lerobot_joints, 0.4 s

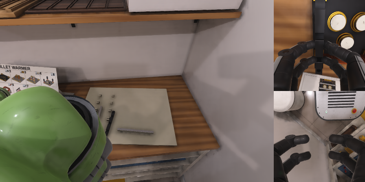R joints -5 -41 -8 135 147 105 62, 172 -190 768, 1 0 -100, 0 100 0, 34, tips 19 -25 130, 18 25 131, -18 25 131, -18 -25 130. L joints 100 8 64 38 124 143 -21, -1 683 972, 1 0 -100, -70 71 -1, 10, tips 18 12 146, 18 -13 146, -18 -13 146, -18 12 145. Torso joints 752. Base. Head 39 46. Camera 92 53 1600, 54 44 -72, 63 -77 0
{"right_j1.pos": -4.6, "right_j2.pos": -40.5, "right_j3.pos": -8.2, "right_j4.pos": 135.5, "right_j5.pos": 147.0, "right_j6.pos": 104.5, "right_j7.pos": 61.7, "right_grip.pos": 27, "right_thumb_x.pos": 18.8, "right_thumb_y.pos": -24.8, "right_thumb_z.pos": 130.4, "right_index_x.pos": 18.4, "right_index_y.pos": 24.7, "right_index_z.pos": 130.6, "right_middle_x.pos": -18.4, "right_middle_y.pos": 25.0, "right_middle_z.pos": 130.9, "right_ring_x.pos": -18.4, "right_ring_y.pos": -24.8, "right_ring_z.pos": 130.4, "left_j1.pos": 99.6, "left_j2.pos": 7.7, "left_j3.pos": 64.1, "left_j4.pos": 38.4, "left_j5.pos": 124.2, "left_j6.pos": 142.8, "left_j7.pos": -20.8, "left_grip.pos": 8, "left_thumb_x.pos": 18.5, "left_thumb_y.pos": 12.3, "left_thumb_z.pos": 146.4, "left_index_x.pos": 18.4, "left_index_y.pos": -13.3, "left_index_z.pos": 146.4, "left_middle_x.pos": -18.4, "left_middle_y.pos": -12.7, "left_middle_z.pos": 145.9, "left_ring_x.pos": -18.4, "left_ring_y.pos": 12.3, "left_ring_z.pos": 145.4, "t1.pos": 751.8, "forward.pos": 0.0, "left.pos": 0.0, "turn_left.pos": 0.0, "pan.pos": 39.2, "tilt.pos": 45.9}

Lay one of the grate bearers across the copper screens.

{"right_j1.pos": -4.9, "right_j2.pos": -40.5, "right_j3.pos": -8.2, "right_j4.pos": 135.5, "right_j5.pos": 146.9, "right_j6.pos": 104.6, "right_j7.pos": 62.0, "right_grip.pos": 27, "right_thumb_x.pos": 18.8, "right_thumb_y.pos": -24.8, "right_thumb_z.pos": 130.4, "right_index_x.pos": 18.4, "right_index_y.pos": 24.7, "right_index_z.pos": 130.7, "right_middle_x.pos": -18.4, "right_middle_y.pos": 25.0, "right_middle_z.pos": 130.9, "right_ring_x.pos": -18.4, "right_ring_y.pos": -24.7, "right_ring_z.pos": 130.4, "left_j1.pos": 99.5, "left_j2.pos": 8.0, "left_j3.pos": 63.6, "left_j4.pos": 38.3, "left_j5.pos": 124.3, "left_j6.pos": 142.6, "left_j7.pos": -20.6, "left_grip.pos": 11, "left_thumb_x.pos": 18.5, "left_thumb_y.pos": 15.4, "left_thumb_z.pos": 146.3, "left_index_x.pos": 18.4, "left_index_y.pos": -14.8, "left_index_z.pos": 146.6, "left_middle_x.pos": -18.4, "left_middle_y.pos": -14.2, "left_middle_z.pos": 146.2, "left_ring_x.pos": -18.4, "left_ring_y.pos": 13.7, "left_ring_z.pos": 145.6, "t1.pos": 751.7, "forward.pos": 0.0, "left.pos": 0.0, "turn_left.pos": 0.0, "pan.pos": 39.1, "tilt.pos": 45.9}
